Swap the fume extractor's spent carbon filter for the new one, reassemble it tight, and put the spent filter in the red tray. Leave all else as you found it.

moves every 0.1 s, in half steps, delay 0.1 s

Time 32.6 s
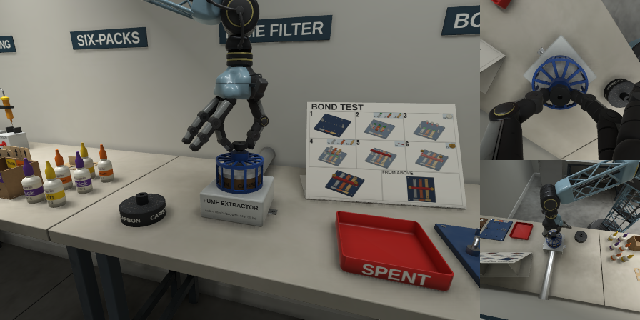C518 R500538403500600500411500455034t500470676i530623659m500527678r470625656e389438394

R501500498500440500500t500519493i500492507m500471488r500491508e513466464
R501496498500416500500i500491507m500473490r500491507
R501496498500410500500t500518494i500492506r500494504
R500496500500408500500i500492506r500494504
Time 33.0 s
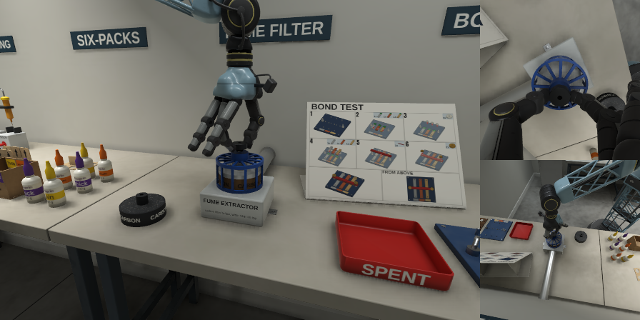C518 R500538402499600500432499426030t500472675i530616665m500525677r470615666e391433389

R500496500501408498500i500493505r500494504
R500496500501408498500t500517494m500474490r500493504
R500496500500408500500i500499501m500475490
R500496500500410500500t500516495m500475491
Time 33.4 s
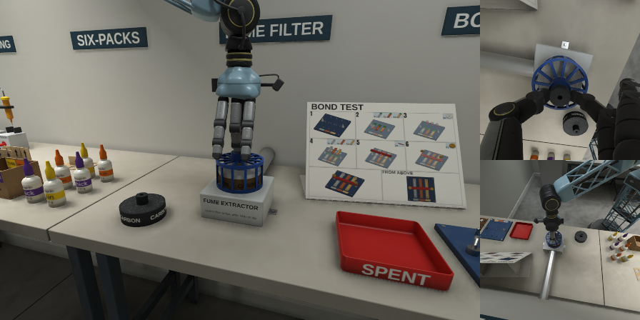C518 R500538402500600500493500400030t500472675i530608670m500525677r470607671e393430385

R500496500500410500500r500496502
R500496500500408500500m500476491r500495502
R500496500500408500500
R500496500500410500500t500515495i500501499m500477491r500495502
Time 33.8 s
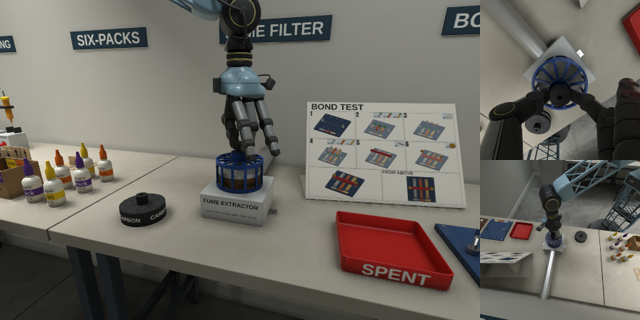C518 R500538402500600499556499417030t500472675i530607671m500525678r470601674e394428380

R500496500500410500500r500496502
R500496500502408501500m500478492
R500496500502408501500
R500496500500408500500t500514496
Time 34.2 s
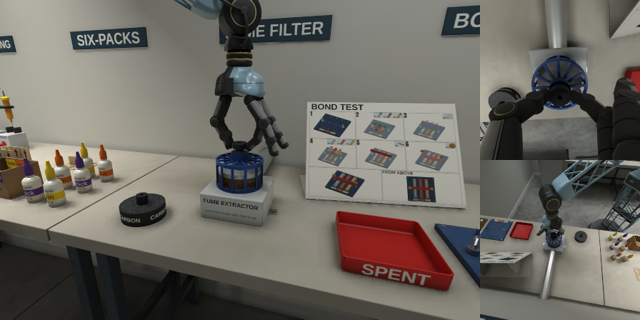C518 R500538402500600499595500470030t500472675i530604673m500525678r470596676e396425375

R500496500500408500500
R500496500500410500500
R498496499500410500500
R498496499500408500500
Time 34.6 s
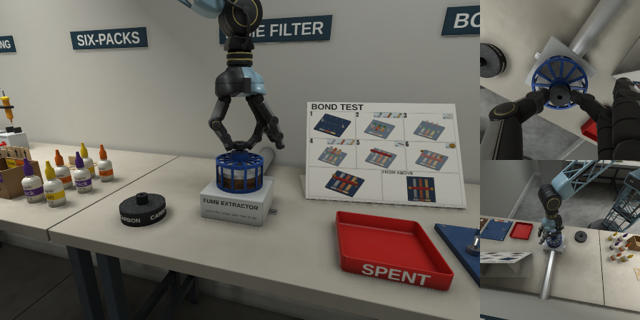C518 R500538403500600500594500535030t500472675i530603673m500525678r470595676e399424370

R498496499500408500500m500479493
R500496500500408500500t500513496m500480493
R498496499500408500500
R498496499500406500500t500512496m500481493
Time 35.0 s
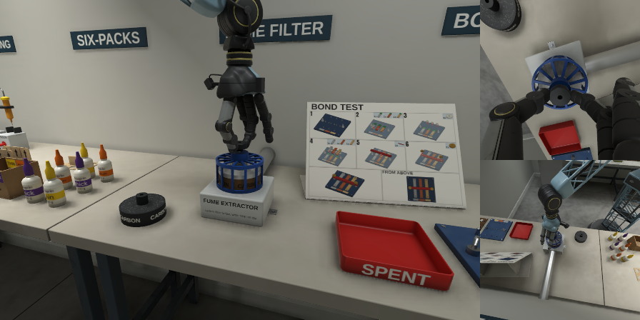C518 R500538403500600500551500586030t500472676i530603673m500525678r470595676e401423365

R498496499500406500500
R498496499500408500500
R498496499498408499500
R498496499498408499500
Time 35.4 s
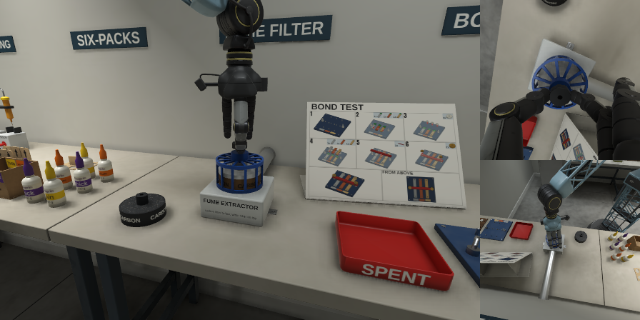C518 R500538403500600500486500599030t500472676i530603673m500526678r470595676e403423359

R499496497500410500500
R499496497500410500500
R499496497500408500500e507502483
R498496499500408500500
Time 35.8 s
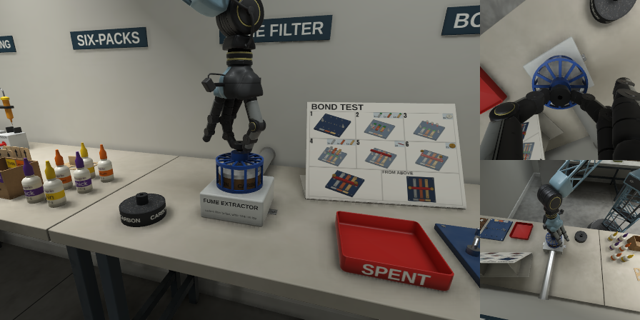C518 R500538403500600500428500569031t500472676i530603673m500526678r470595676e405424354

R499496497500410500500
R499496497500410500500
R499496497498408499500
R499496497498408499500
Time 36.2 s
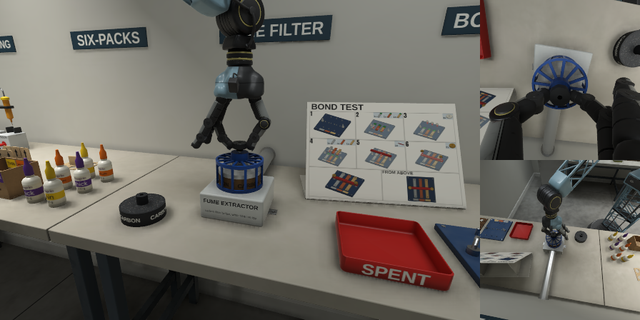C518 R500538403500600500400500510030t500472676i530603673m500525678r470595676e407425350

R499496497500420500500
R501496498500454500500
R501496498501484498500
hold
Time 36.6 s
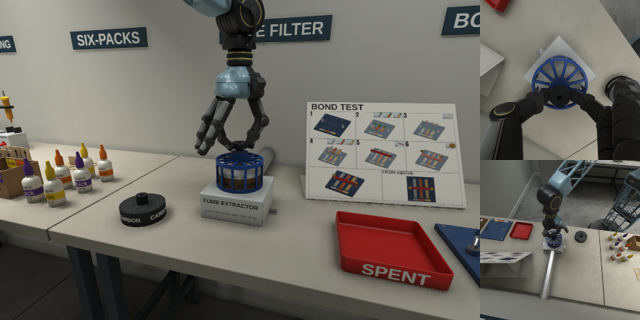C518 R500538403499600499410499457030t500472676i530603673m500525678r470595676e409427347

hold
R501496498500504500500t500508498i500503498m500488496
R499496497500506500500t500502499i500501500m500497499
Rt500499500m500501500
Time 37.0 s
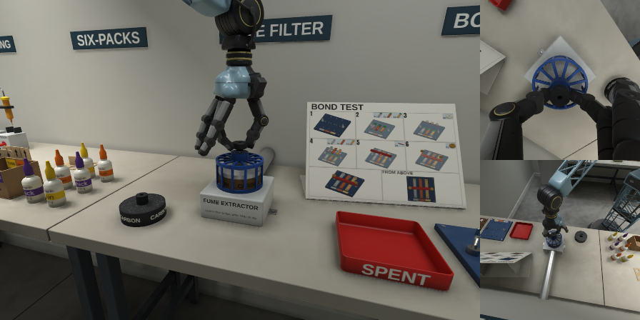C518 R500538403500600499410500456031t500472676i530603673m500525678r470595676e408426346

hold
Rt500499500m500501500
R500500500500508500500m500501500
R500500500500538500500t500496500i500501500m500504500r500504498
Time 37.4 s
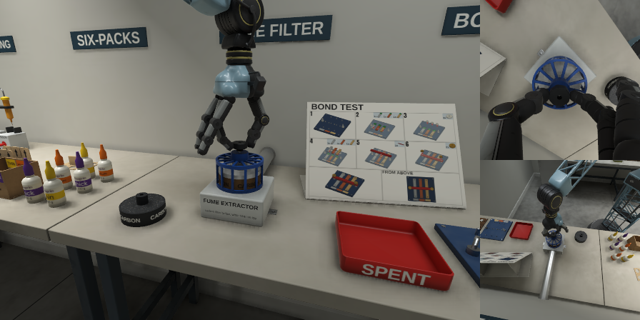C518 R500538403500600500409500458034t500470676i530604673m500527678r470595676e408426346

R499500502500570500500t500495500i500510493m500505500r500514492
R499500502500588500500t500496500i500512492r500519489
R500500500500592500500i500516488r500519488
R500500500502592501500r500517488
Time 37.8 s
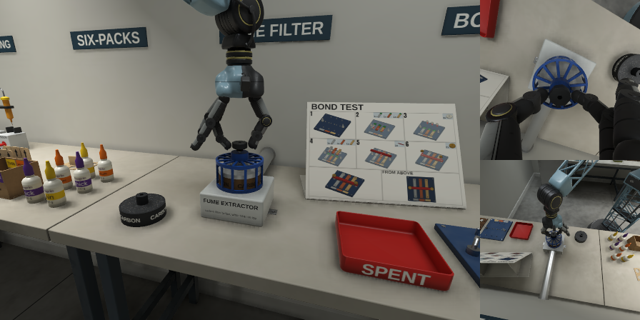C518 R500538403500600499400500499043t500466676i530608670m500531678r470606670e407425349

R500498500502592501500i500509493r500512491
R500498500500590500500i500505495
R500498500500590500500i500504496
R500500500500590500500r500501499
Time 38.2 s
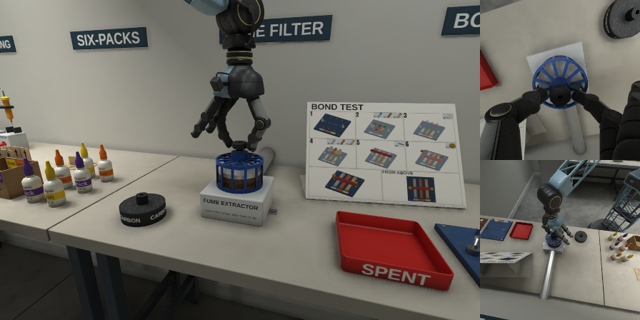C518 R500538403500600500421500562044t500465676i530621660m500532678r470624658e405424354

R500500500500592500500
R500500500500592500500
R497500501500590500500
R498500499500592500500
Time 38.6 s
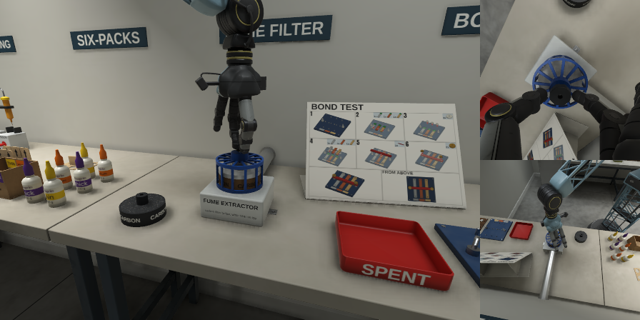C518 R500538403500600500477500597044t500465676i530624657m500532678r470624657e403423359

R500500500500594500500
R500500500500594500500
R500500500502592501500
R500500500502590501500
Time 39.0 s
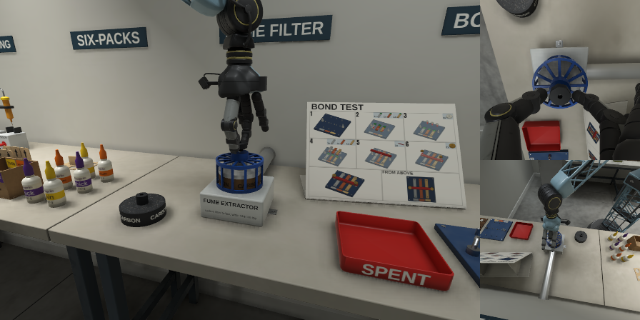C518 R500538403500600499543501590044t500465676i530624657m500532678r470624657e401423364

R500500500500590500500
R499500502500592500500
R499500502500592500500e486506531
R498500499500590500500
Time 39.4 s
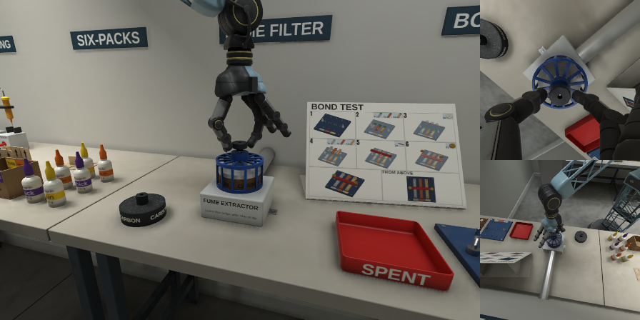C518 R500538403500600500590500544044t500465676i530624657m500532678r470624657e399424369

R500500500500590500500
R500498500500590500500
R500500500500590500500
R500500500500592500500
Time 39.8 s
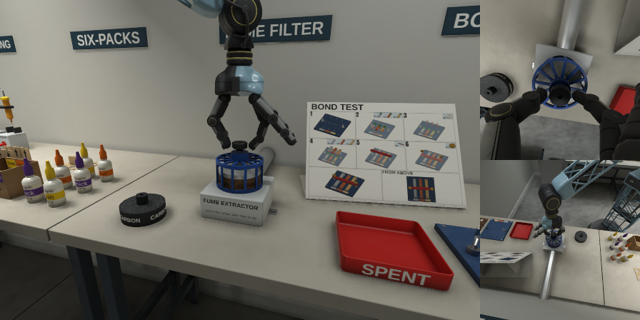C518 R500538403500600499598500479044t500465676i530624657m500532678r470624657e397425375

R500500500500592500500
R500500500500590500500
R500500500500590500500
R500500500500590500500
